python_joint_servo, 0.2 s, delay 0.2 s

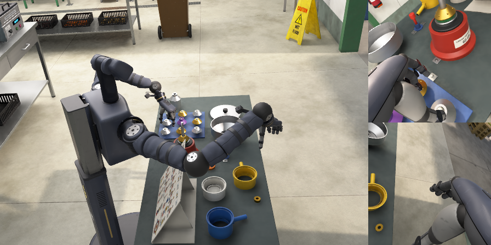R joints 108 75 -86 78 107 -79 -25, 537 -480 365, 0 0 -100, 87 50 0, 96, tips 15 -12 123, 21 106 124, 4 106 125, -13 107 122, -28 104 102. L joints 87 73 -111 110 119 -42 -40, 413 244 92, -22 -14 -96, -49 87 -1, 47, tips 15 -4 125, 15 -90 125, 6 -44 74, -10 -40 66, -22 -39 60. Torso joints 634. Base. Camera -336 -1480 1336, 37 74 -55, 87 -49 -7
right.servo_j([1.894, 1.311, -1.497, 1.353, 1.859, -1.387, -0.444])
right.gripper.move(0.096)
right.move_thumb(0.015, -0.012, 0.123)
right.move_index(0.021, 0.106, 0.124)
right.move_middle(0.004, 0.106, 0.125)
right.move_ring(-0.013, 0.107, 0.122)
right.move_little(-0.028, 0.104, 0.102)
left.servo_j([1.520, 1.275, -1.936, 1.923, 2.083, -0.738, -0.700])
left.gripper.move(0.047)
left.move_thumb(0.015, -0.004, 0.125)
left.move_index(0.015, -0.090, 0.125)
left.move_middle(0.006, -0.044, 0.074)
left.move_ring(-0.010, -0.040, 0.066)
left.move_little(-0.022, -0.039, 0.060)
torso.move(0.634)
base.move(0.000, 0.000, 0.000)

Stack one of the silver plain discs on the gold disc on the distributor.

right.servo_j([1.895, 1.311, -1.496, 1.351, 1.859, -1.389, -0.444])
left.servo_j([1.362, 1.255, -1.945, 1.802, 2.170, -0.661, -0.929])
left.gripper.move(0.048)
left.move_thumb(0.015, -0.005, 0.125)
left.move_little(-0.021, -0.039, 0.060)
torso.move(0.633)
